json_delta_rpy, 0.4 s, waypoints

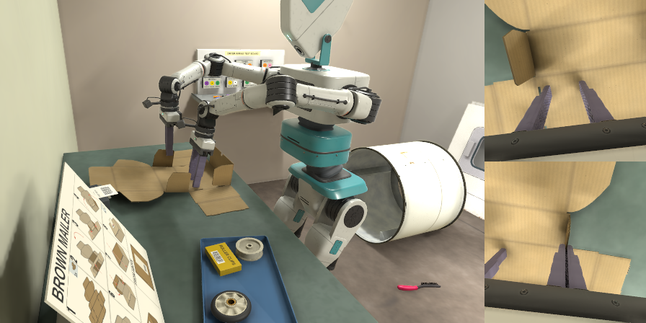R 565 -207 68, 4 -2 -100, -3 -100 1, 2. L 525 -31 17, 22 -1 -98, -3 -100 0, 54. Base. Camera 883 1075 554, -41 -83 -37, -90 43 4

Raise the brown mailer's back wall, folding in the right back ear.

{"right": {"position": {"x": -15.4, "y": -0.1, "z": -4.4}, "rotation": {"roll": -0.2, "pitch": -15.5, "yaw": 0.5}}, "left": {"position": {"x": -1.9, "y": 0.8, "z": -17.8}, "rotation": {"roll": 0.0, "pitch": 0.8, "yaw": -0.2}}}
